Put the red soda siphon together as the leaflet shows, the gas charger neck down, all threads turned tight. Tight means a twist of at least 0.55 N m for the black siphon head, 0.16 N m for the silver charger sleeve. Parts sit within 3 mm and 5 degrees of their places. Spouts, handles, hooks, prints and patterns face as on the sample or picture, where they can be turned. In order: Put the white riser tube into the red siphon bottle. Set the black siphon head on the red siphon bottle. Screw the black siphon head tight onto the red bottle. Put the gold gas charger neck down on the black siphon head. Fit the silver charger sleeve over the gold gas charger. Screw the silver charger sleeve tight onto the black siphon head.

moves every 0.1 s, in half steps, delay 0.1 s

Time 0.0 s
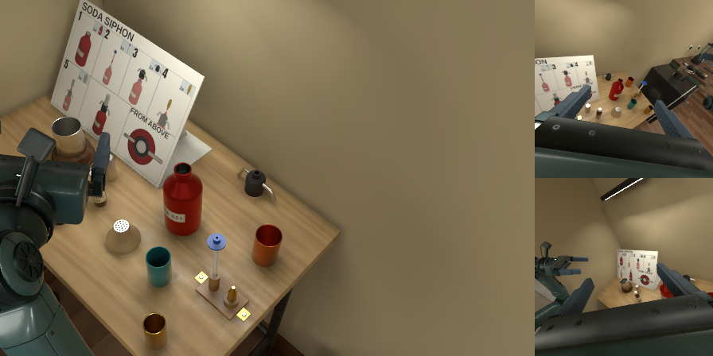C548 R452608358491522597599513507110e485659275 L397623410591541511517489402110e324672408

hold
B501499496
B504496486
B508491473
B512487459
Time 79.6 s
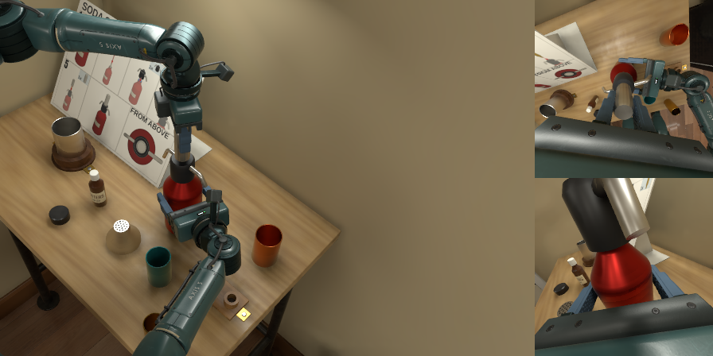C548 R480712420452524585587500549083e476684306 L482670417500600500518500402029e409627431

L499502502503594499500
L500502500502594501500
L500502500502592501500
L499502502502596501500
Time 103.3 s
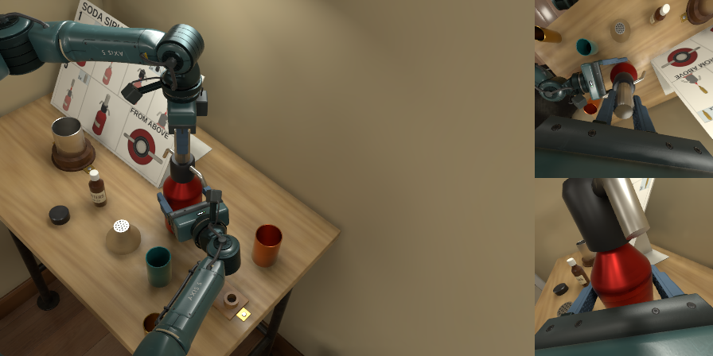C548 R480712420453524585587500548083e476685306 L482672417500600500489500599029e410633431

hold
L500500500500500500500
hold
hold
hold
L500500500
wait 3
R500500500500500500527 L500500500500500500527
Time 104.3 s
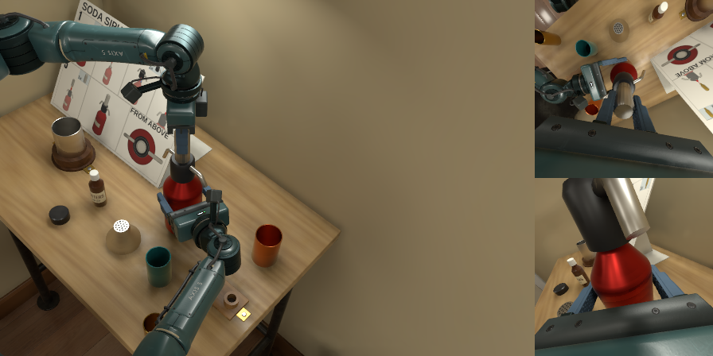C548 R480712420453524585587500549083e476685306 L482672417500600500489500599029e410633431

hold
hold
R500500500500498500500
hold
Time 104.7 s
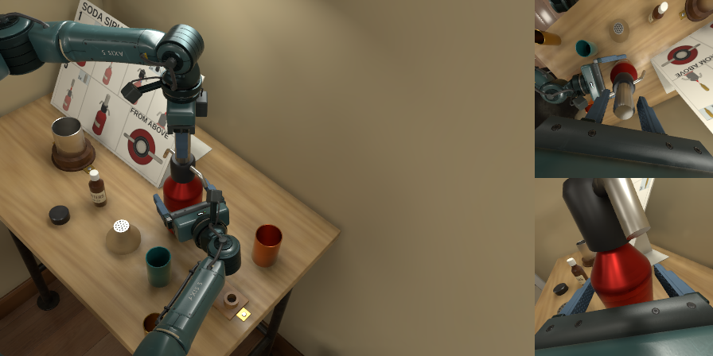C548 R480713420452524585587500549110e476684307 L482672417500600500489500599056e410633431

hold
hold
hold
hold
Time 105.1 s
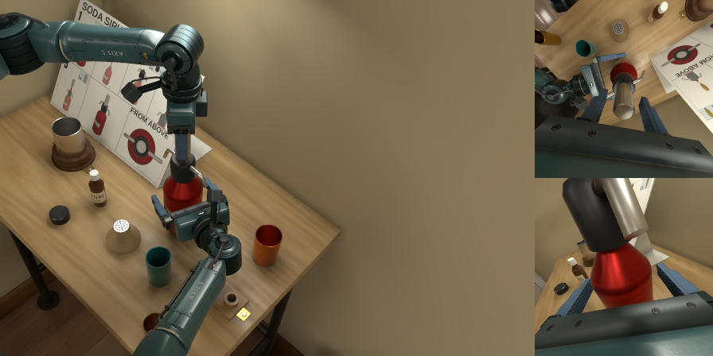C548 R480713420452524584587500549110e476684307 L482672417500600500489500599056e410633431

R505496489 L500482500500502500500
R513494477 L500462500
R520492461 L498438499e503458495
R525486450 L496430498e499446493
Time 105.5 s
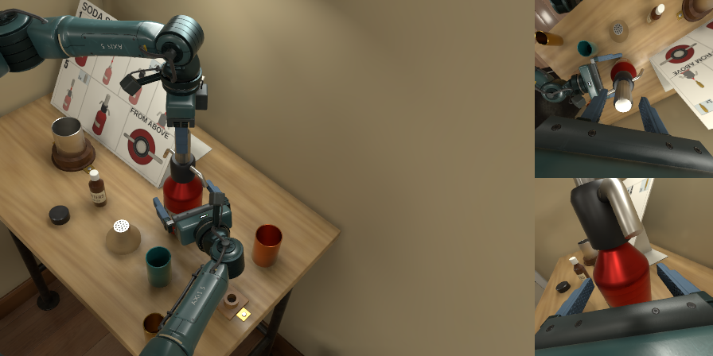C548 R483711415452524585587500549110e478686302 L482664417500600500490500600056e411629430

R532482440 L488436501e491448496
R537480434 L476454504e479462503
R537476435 L454474509e459482516
R534472441 L433490511e439498527
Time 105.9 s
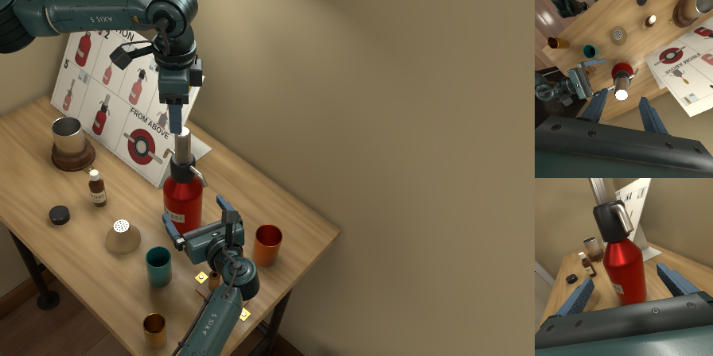C548 R490707402453524585587500549110e484689288 L476654418500600500490500600056e406621431

R528470449 L419500513
R523472455 L414502515
R518480466 L431500512
R512488479 L455496508
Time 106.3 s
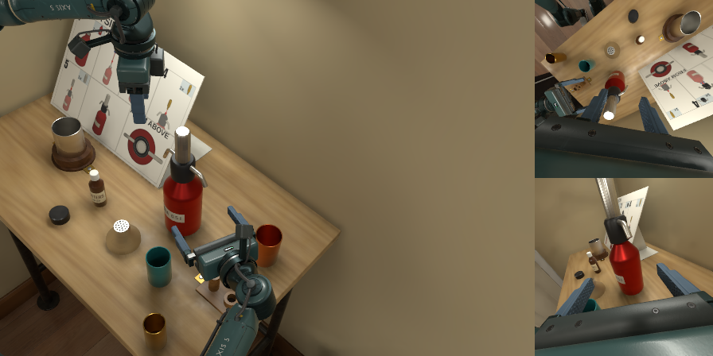C548 R495701392452524585587500549110e488688279 L460654420501600500490500600056e391623437

R507494490 L479498503
L493500501
R500500500
hold
